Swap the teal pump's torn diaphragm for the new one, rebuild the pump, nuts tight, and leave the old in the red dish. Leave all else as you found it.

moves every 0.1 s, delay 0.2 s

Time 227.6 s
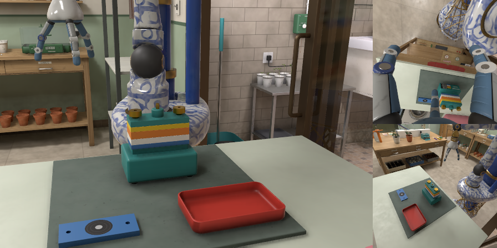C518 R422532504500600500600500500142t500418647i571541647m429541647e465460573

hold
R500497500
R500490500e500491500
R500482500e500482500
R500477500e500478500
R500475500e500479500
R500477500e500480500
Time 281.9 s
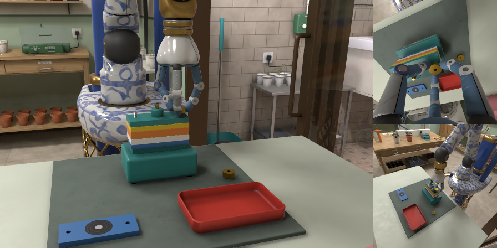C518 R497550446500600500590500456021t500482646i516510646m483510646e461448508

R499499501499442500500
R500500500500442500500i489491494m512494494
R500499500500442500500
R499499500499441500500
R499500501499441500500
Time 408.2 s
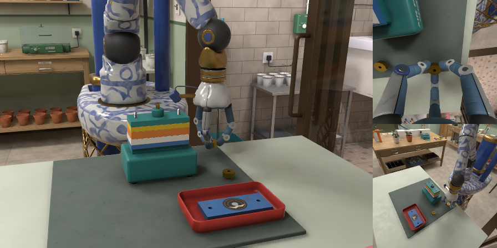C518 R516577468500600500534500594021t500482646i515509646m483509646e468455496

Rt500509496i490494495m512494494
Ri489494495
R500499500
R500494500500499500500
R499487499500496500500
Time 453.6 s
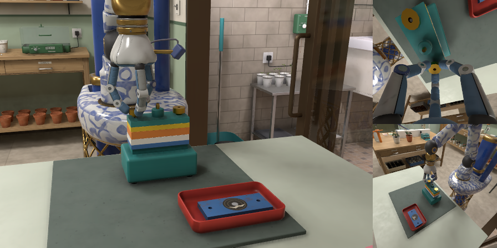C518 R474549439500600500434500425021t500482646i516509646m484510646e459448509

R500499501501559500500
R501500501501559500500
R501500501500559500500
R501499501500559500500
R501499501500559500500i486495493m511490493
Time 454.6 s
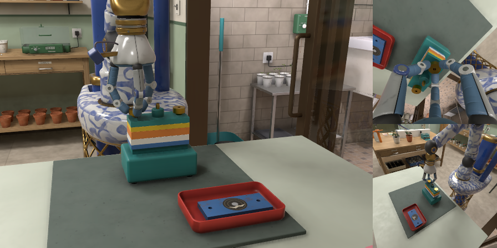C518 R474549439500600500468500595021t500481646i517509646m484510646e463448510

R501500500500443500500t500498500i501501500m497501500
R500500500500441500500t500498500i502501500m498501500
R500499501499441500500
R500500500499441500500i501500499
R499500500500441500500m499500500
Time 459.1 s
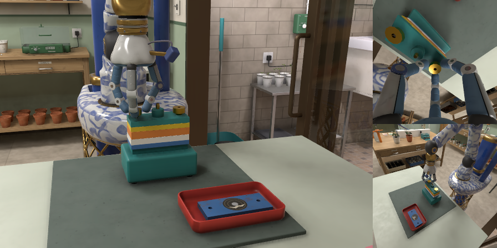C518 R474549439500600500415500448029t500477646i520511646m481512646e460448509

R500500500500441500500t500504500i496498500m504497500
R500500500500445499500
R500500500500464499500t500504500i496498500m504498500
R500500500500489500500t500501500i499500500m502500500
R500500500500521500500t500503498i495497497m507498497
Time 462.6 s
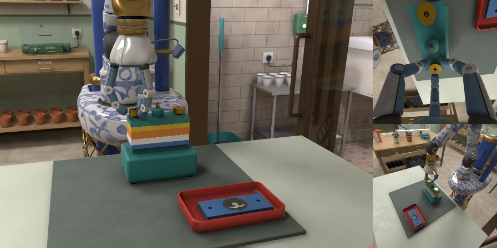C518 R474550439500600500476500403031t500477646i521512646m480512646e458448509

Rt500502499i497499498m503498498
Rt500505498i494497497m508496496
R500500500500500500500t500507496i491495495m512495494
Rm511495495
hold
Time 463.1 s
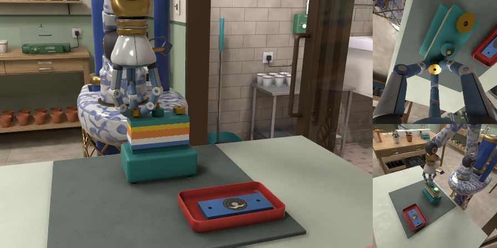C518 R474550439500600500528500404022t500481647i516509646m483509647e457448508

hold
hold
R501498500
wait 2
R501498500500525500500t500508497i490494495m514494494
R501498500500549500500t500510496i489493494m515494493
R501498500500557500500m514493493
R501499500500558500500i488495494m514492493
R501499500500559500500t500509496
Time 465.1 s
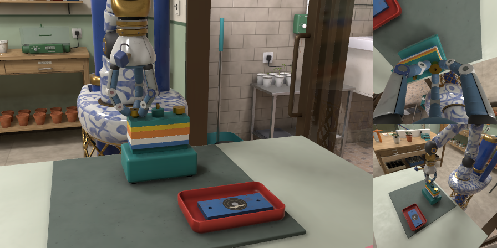C518 R475550439500600500426500567021t500482646i517508646m485510646e463448509

R501499501500511500500t500499500i501500500m500501500
R501499500500479500500i501501500m499501500
R501499500500453500500t500499500i501501500m498502500
R500499500500443500500t500498500i501501499m498502500
R499500500500441500500i501500499m498502500
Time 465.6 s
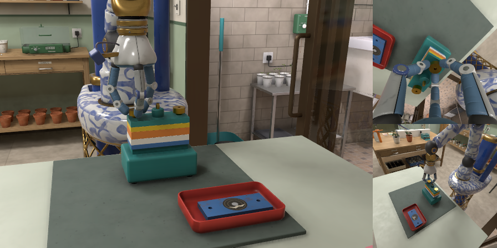C518 R475550439500600500457500590024t500480646i519509647m484510647e463448510

R500500500500441500500i501499499
R500499500499441500500t500499500i501500500m498501500
R500499500499441500500t500498500i501501500m498500500
R500500501500441500500
R500500500500441500500i500502501
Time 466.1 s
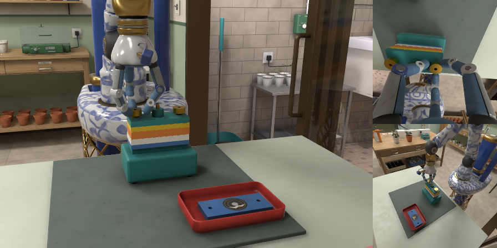C518 R475549439500600500400500502029t500478646i520510646m481512647e461448509

R500499500500441500500i500501501
R500499500500442500500
R499500500500442500500t500502500i498499500m503498500
R499500500500441499500t500504501i495497500m505497500
R500499500500445499500
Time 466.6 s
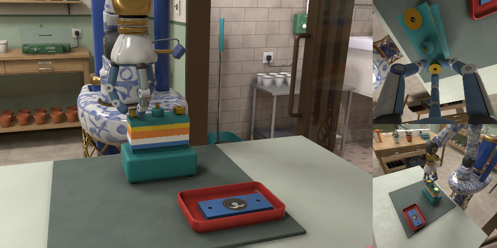C518 R475549439500600500455500411031t500476646i521512647m480512647e459448509

R500499500500464500500t500505500i495497500m505497500
R501500500500489500500t500502499i498499499m503498499
R500500500500521500500t500505497i494496496m508496496
R500500500500547500500t500508496i490494494m513494493
R501500500500557500500t500510495i487494493m513492492
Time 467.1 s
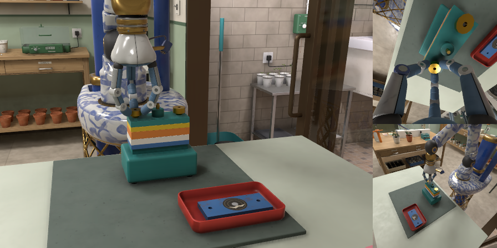C518 R475549439500600500528500404023t500480647i516509647m482509648e458448509

R500500500501559500500m514491493
R500500500501559500500i487495494m513491492
R500499500500559500500e500500501
R500499501500559500500i487496494
R500499501500559500500m513490493
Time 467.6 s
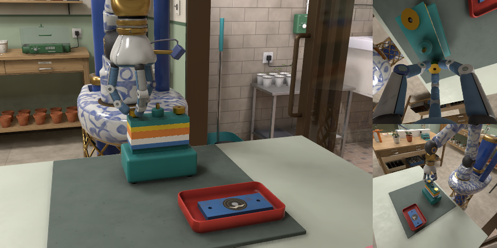C518 R474549439500600500434500425020t500482646i516508646m484510646e460448509

R501499501501559500500
R501499501501559500500
R501499501500559500500
R501499501500559500500i486496494
R501499501501559500500
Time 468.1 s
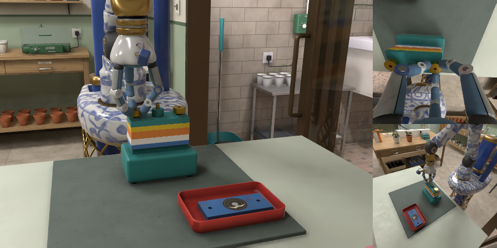C518 R474549439500600500404500527020t500482646i516508646m484510646e461448509

R501499501501555500500t500506498i489497496m509492495
R501499501500536500500t500502499i496499498m503497498
R501500501500511500500t500499500i501500500m499500500
R501500500500479500500i501501500m499501500
R501499500500453500500t500499500i501502500m498501500
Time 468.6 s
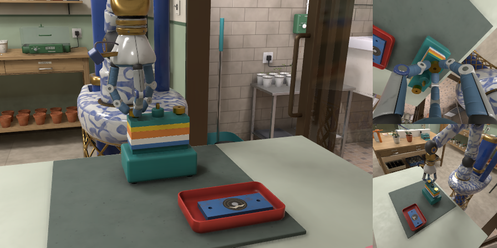C518 R474549439500600500469500595021t500481646i517508646m485510646e463448510

R501500500500442500500t500498500i501501500m498502500
R500500500499441500500i501500500
R500500500499441500500
R500500500500441500500i501500499
R499500500500441500500t500499500i501501500m498500500
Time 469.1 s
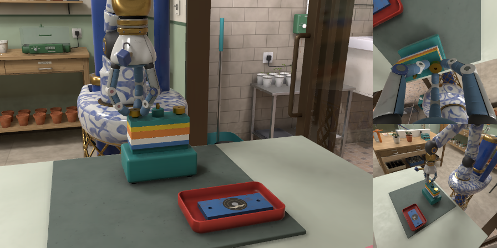C518 R475549439500600500411500545027t500479646i520510647m482512647e462448509

R499500500500441500500
R500499500500441499500t500499500
R501499500500441499500t500499500i500501500m499500500
R500500500499441500500
R499500500499442500500t500502500i498499500m502498500
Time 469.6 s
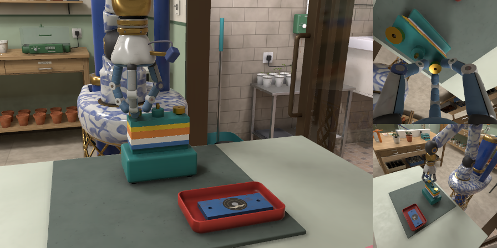C518 R475549439500600500421500439030t500477646i520511646m480512647e460448509

R500500500500442500500t500504500i496498500m504497500
R500500500500445500500
R500500500500466500500t500504500i496498500m502499500
R500499500500488500500t500504500i496498500m500500499
Rt500503499i495497498m506497497
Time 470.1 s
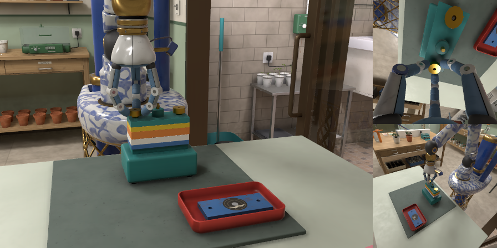C518 R475549439500600500508500400026t500479646i518510646m481511647e458448508

R500500500t500507497i491494495m512494495
hold
Ri492495496m510494496
R500499500500513500500t500506497i492496496
R500500500500537500500
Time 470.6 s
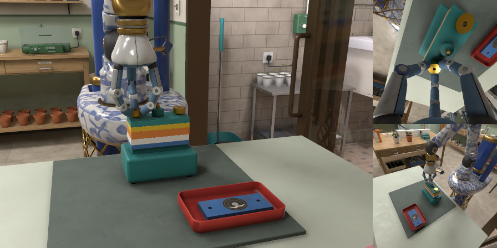C518 R475550439500600500528500404021t500481646i516509646m483509646e457448508

R500500500500553500500
R500499501501558500500t500508496i490495494m511493494
R500500501501558500500t500509496i488495494m512492494
R500500501500558500500i487494493m512491493
R500499501500558500500
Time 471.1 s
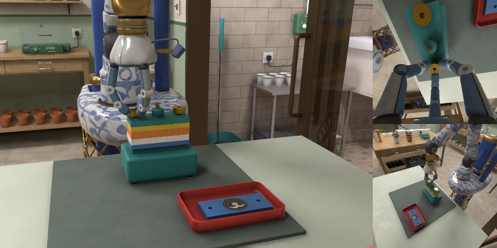C518 R475550439500600501450500413021t500482646i516508646m484510646e459448509

R501499501500558500500
R501499501500559500500
R501499501500559500500m511490493
R501500501501559500500
R501499501501558500500
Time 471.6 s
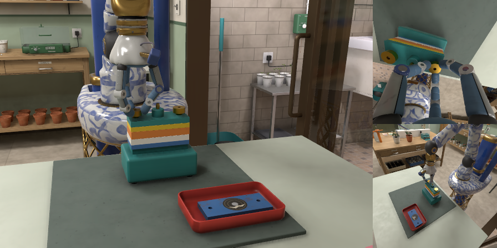C518 R474550439500600500400500506021t500482646i516509646m484510646e461448509

R501499501500558500500
R501500501500559500500
R501499500500546500500t500504498i493497497m505495497
R502499500500524500500t500501500i500501500m500501500
R502499500500495500500t500499500i501501500m499501500
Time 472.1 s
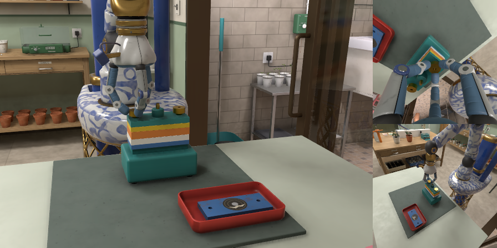C518 R474550439500600500459500591021t500482646i516508646m485510646e463448510

R501500500500464500500t500498500i501501500m498501500
R500500500500446500500t500498500i501501500m498501500
R500500500500441500500t500498500m498501500
R500500500500441500500
R500500500499441500500
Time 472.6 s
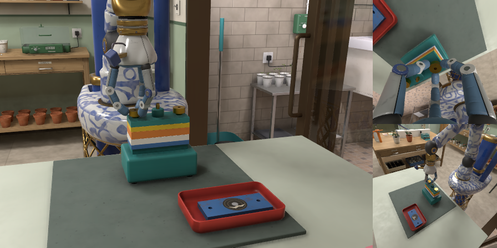C518 R475550439500600500423500564026t500479646i519510647m482511646e463448509

R500500500499441499500m499500500
R500500501500441500500t500499500i501501500m498500500
R500500500500441500500
R500499500500441500500t500499500
R499499500500441500500t500499500
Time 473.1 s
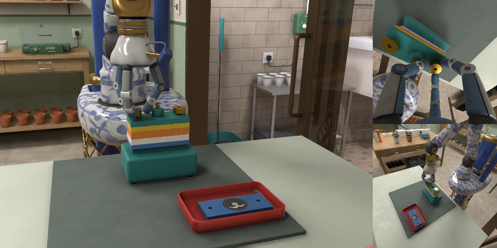C518 R475550439500600500409500458029t500478646i520511647m481512646e461448509

R499500500500441500500
R500500500500442499500t500504500i495498500m503498500
R500500500500442499500
R500500500499453500500t500504500
R500500500500475500500t500504500i496498500m499501500
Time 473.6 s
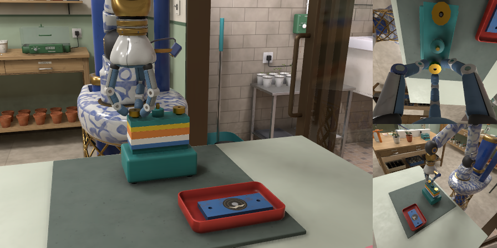C518 R475550439500600500498500400028t500478646i519511647m481511646e458448509

R500500500500505500500t500503499i496497498m504498499
R500500500500536500500t500506497i491493495m509495496
R500500500501554500500t500510495i487491492m514492493
R500500500501559500500i486492492m512492493
R500499500500559500500t500509496i487493493m511492494
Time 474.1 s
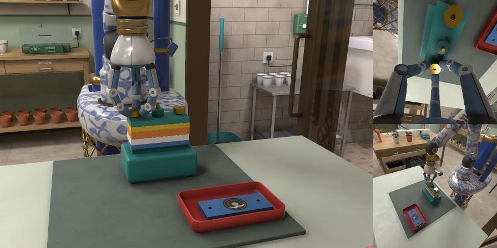C518 R475550439500600500495500400022t500482646i516509647m483511646e458448509

R500499501500559500500m510492495
R500499501500559500500
R500499501501559500500e500500500
R500499501501558500500
R500500501500559500500
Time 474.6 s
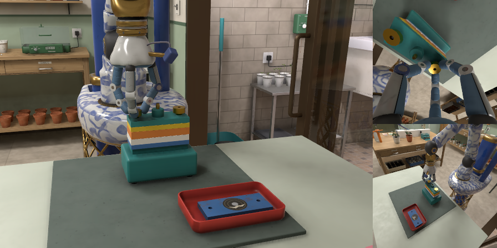C518 R474550439500600500408500462021t500482646i516509646m484511646e460448509

R501500501500559501500
R501499501501559500500
R501499500501559500500m509491495
R501500501500559500500
R501500501500547500500t500504498i493497497m505495498
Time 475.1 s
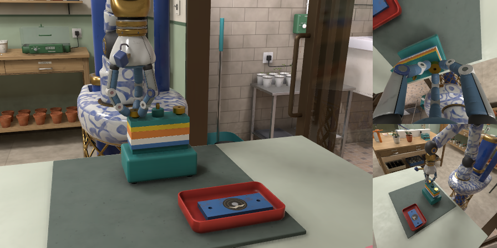C518 R474550439500600500425500566021t500482646i516509646m484511646e462448509

R501499500500524500500t500501500i499500500m500501500
R501499500500494500500t500499500i501501500m499501500
R501500500500465500500t500499500i501501500m498501500
R500500500500447500500t500498500i501501500m498501500
R500500500500441500500t500498500i502500500m498501500
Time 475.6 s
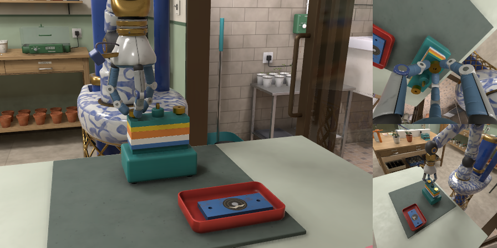C518 R474550439500600500457500590024t500480646i518510647m483511646e463448510

R500500500499441500500t500498499i501500499
R500500500499441500500i502501500
R500500500500441500500t500499500
R500499500500441500500m499500500
R500499500500441500500t500499501
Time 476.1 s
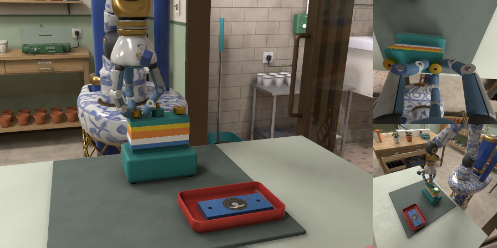C518 R475550439500600500400500502029t500478646i520511647m482512646e461448509

R500500500500441500500m498500501
R500500500500441499500
R500500500500441499500t500499500
R499500500499442500500t500505500i495497500m504497500
R500500500499441500500
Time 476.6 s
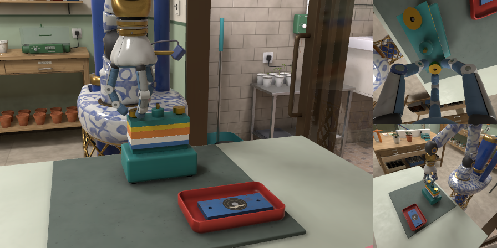C518 R475550439500600500455500411031t500477647i520512647m480512647e459448508

R500500500500454500500m505497500
R500500500500479500500t500501499i498499499m501499499
R500500500500495500500t500504498i494496497m507498497
Rt500507496i490493494m512495494
Rt500509497i489492494m514495494
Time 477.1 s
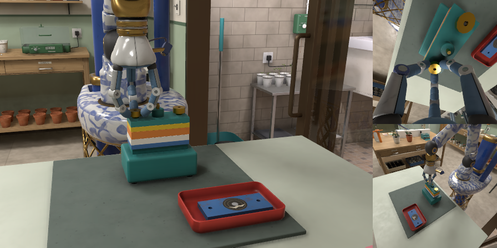C518 R474550439500600500528500404024t500480646i516510647m481509647e457448508

R500499500500513500500t500511496i486490492m517493492
R500499500500536500500t500512495i485490491m518492491
R501499500501551500500t500513494i482490490m518491490
R501499500501556500500t500514493i479490488m519489489
R501499500500557500500t500516492i477488486m521488487
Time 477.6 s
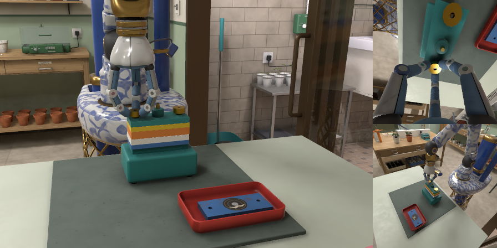C518 R474550439500600500493500400020t500482646i516508646m484510646e458448508

R501499500500557500500t500517491i476488485m522488486
R501499500500557500500m523488486
R501499500500557500500
R500499500500557500500
R500499500501557500500
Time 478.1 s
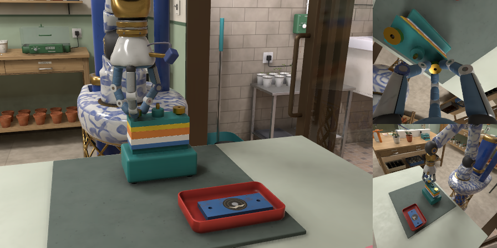C518 R474550439500600500409500459020t500483646i516509646m484509646e460448509

R500499500501557500500
R500499500500557500500
R500499500500544501500
R500499500500521500500t500514493i478491488m518489489
Rt500511495i481494491m513490492
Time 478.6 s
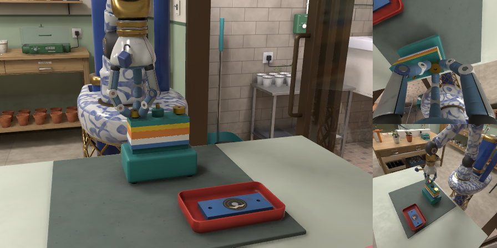C518 R475550439500600500419500559020t500483646i517508646m486510646e462448509

Rt500512494i478493489m515488490
Rt500514492i475491486m517487488
Rt500516491i473490484m520486486
hold
R500499500500508500500
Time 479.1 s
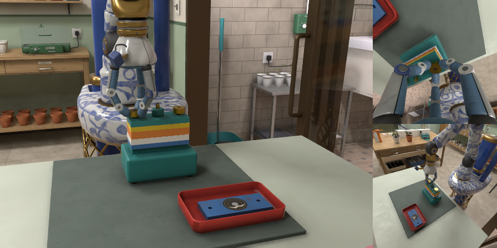C518 R475550439500600500426500567020t500483646i517508646m486510646e462448509

R500499500501521500500
R500499500501530500500
R500499500500533500500
R499499500500526500500i473491485m519485487
R499499500500512500500
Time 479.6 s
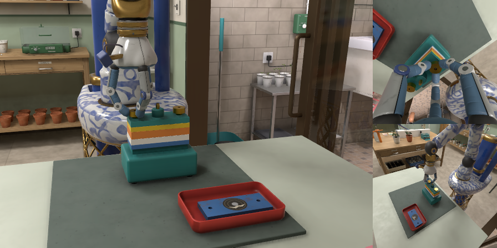C518 R475550439500600500452500588020t500483645i517508646m486510646e463448509

hold
Rt501516492i472493485m518484487
hold
hold
R500499501500494500500t500508496i486495493m510492494
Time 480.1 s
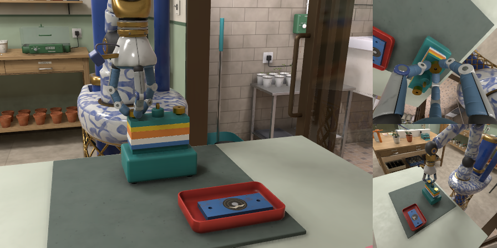C518 R475550439500600500467500594020t500483645i517507646m486510646e464448509

R500499501500489500500t500500499i500499500m501500500
R499499500500492500500t500499500i501500500m500501500
Rt500499500i501501500m499502500
Rt500499500i502501500
Rt500498500i502501500m499502499
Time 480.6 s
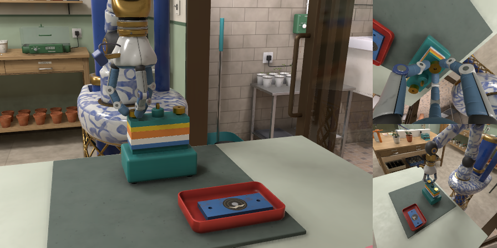C518 R474550439500600500456500590024t500480646i519508647m484511647e463448510

Rt500494500i504503500m495503500
R500498500i503503500m494502500
R500492500i502503500
R500484501t500499501i501502500m498500500
R500474502
R499468506500496500500t500495500i505503500m495502500
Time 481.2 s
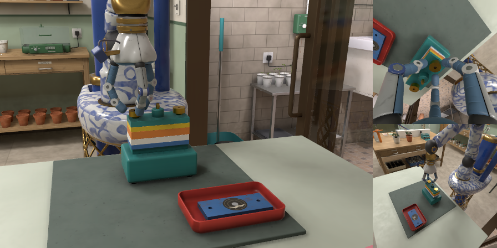C518 R474548439500600500457500590035t500474646i522512647m478514646e463448510

R497468513500487500500t500489500i509506500m491505500
R495472522501477500500t500484500i513508500m486507500
R493477532501466500500t500482500i516510500m484509500
R493481536500461500500i512507500
R493484533500465500500
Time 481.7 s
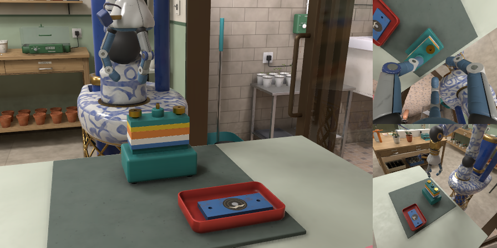C518 R473532447500600500435500576058t500462647i532518647m468519646e458445521

R495488526501473500500
R497493517501482500500
R498496509501489500500
hold
R500500501
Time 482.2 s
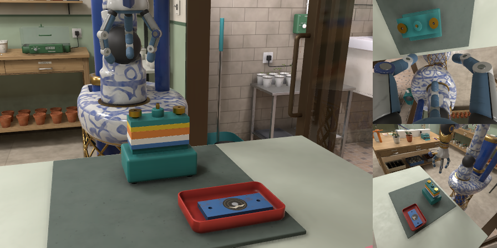C518 R470525461501600499406501533079t500452646i541524647m459524646e449444537

hold
hold
hold
hold
hold
